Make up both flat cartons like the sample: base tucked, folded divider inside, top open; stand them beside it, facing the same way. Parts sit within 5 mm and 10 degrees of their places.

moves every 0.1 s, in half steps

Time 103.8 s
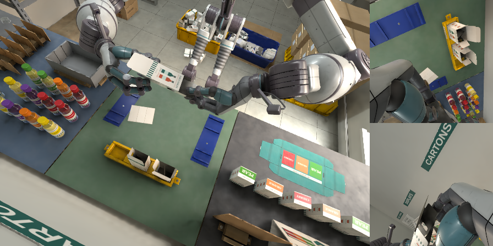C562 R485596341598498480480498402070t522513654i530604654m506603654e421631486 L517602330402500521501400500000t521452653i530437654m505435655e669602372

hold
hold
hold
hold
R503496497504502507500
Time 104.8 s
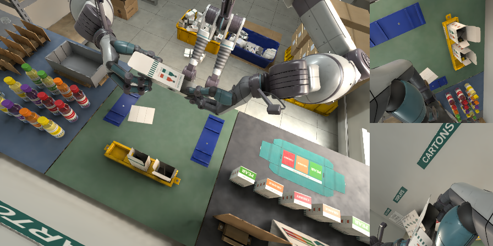C562 R486594340597511476476503403070t522513654i529602655m506603654e413617486 L517602330402499521501400500000t521452653i530437654m505435655e669602372

R504488493511506517500i501501499
R504488496509506516500
R503492497507504510500
hold
hold
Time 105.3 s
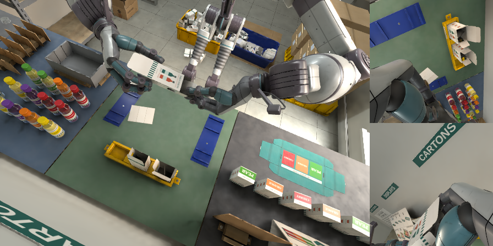C562 R487592339593524473471507405070t522513654i530603654m506603654e410606484 L517602330402500521501400500000t521452653i530437654m505435655e669602372

Lt503484494
hold
hold
R499500496
R497502491
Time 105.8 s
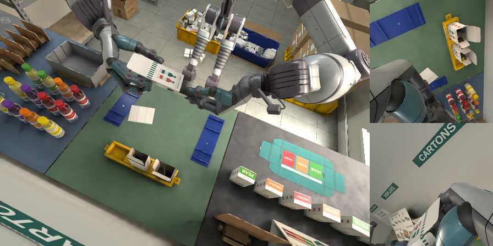C562 R487592338593524473471507405070t522513654i530603654m506603654e410606484 L517602330402500521501400500000t522452653i530437654m505435655e669602372

R495506491500498494500 L500498500500500494500t503485495i499510496
R493512493503498489500 L501498499502498487500m501506497
R495514494503496486500 L501496499501498483500
R495512494502496484500e510526496 L500496500501498483500i499509496
R495516494502496484500e511528498 L500494500499500484500t503486495
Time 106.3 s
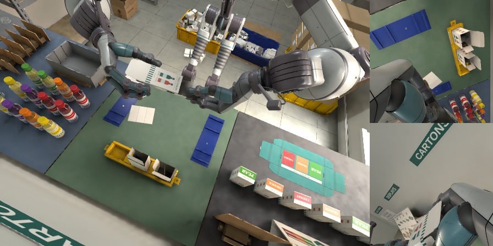C562 R486595337596515477475512404070t522513654i530603654m506603654e412611483 L518601330403510520489401499000t522452653i529436654m506436655e667598370

R495514494502496484500 L500494500499500484500
R495514494502496484500 L500494500498498483500
R496516496503496486500 L500498500499498484500
R494510497502498490500 L500496500499500490500
hold
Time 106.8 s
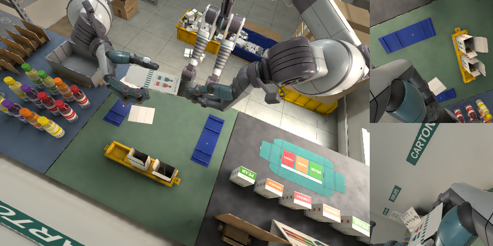C562 R484598336598505480479516404070t522513654i530603654m506603654e415618482 L518601330404522519478402500000t522452653i529436654m506436655e663594367

L500500500
hold
hold
R503502500499498499500
R506504500497498497500
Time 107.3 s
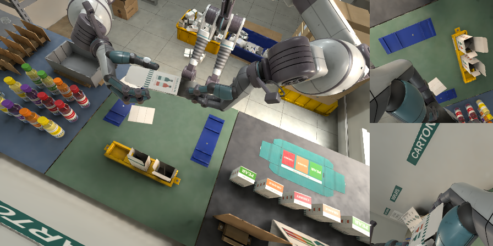C562 R485598336598504480480516403070t522513654i530603654m506603654e416619482 L518601330404522519478402500000t522452653i529436654m506436655e663594367

R507502507493498498500
R505496514490500501500
R504496519489500502500
R504496519490500501500
R501498513493500501500
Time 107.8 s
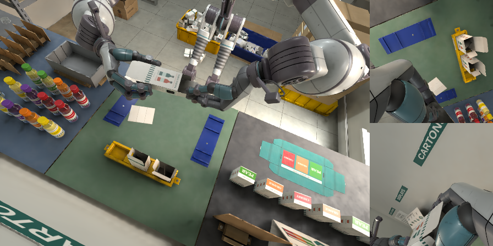C562 R486597339598503480480508402070t522513654i530604654m506603654e417624484 L518601330404522519478402500000t522452653i529436654m506436654e663594367

hold
R500500500
hold
Ri500499500
hold
R500498500501500499500
R501496501506504500500
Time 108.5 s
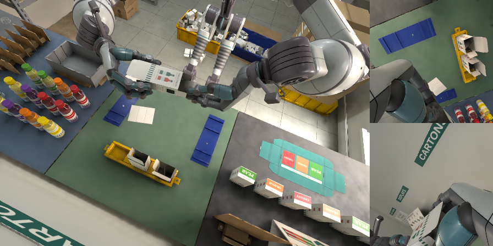C562 R486597340598503480480507402070t522513654i530603654m506603654e417624485 L518601330404522519478402500000t522452653i529436654m506436654e663594367

R500496503506506500500
R500496503 Lt502486495i500509497m501505498
hold
hold
Ri500498500m500498500
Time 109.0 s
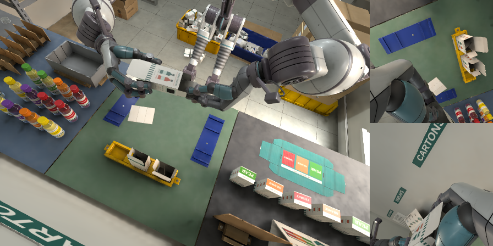C562 R486596340597504478477510403070t522513654i530603654m506603654e416621486 L518601330404522519478402500000t521452653i529436655m506436655e663594367

Rt500503499i500495500m500495500
Ri500495500
Rt500504500i500495500m500495500
Rt499500500i500499500m500499500
Rt500504500i500498500m500499500
